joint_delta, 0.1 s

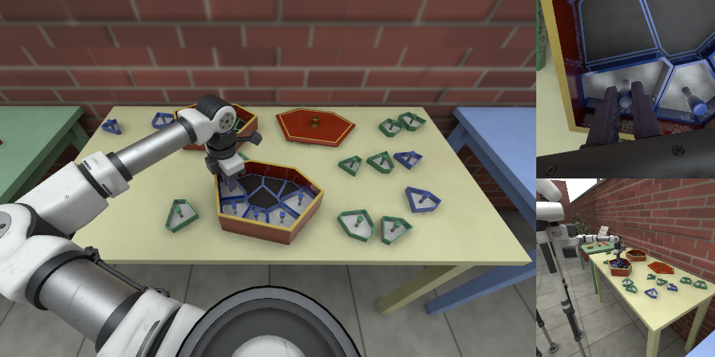R joints -72 91 88 116 88 91 9, 665 106 64, 0 0 -100, -80 -60 1, 14. Torso joints 613. Base. Head 0 50. Camera 247 0 580, 65 0 -76, 0 -100 0

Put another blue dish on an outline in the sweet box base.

R499497505502505497500486 B500500500
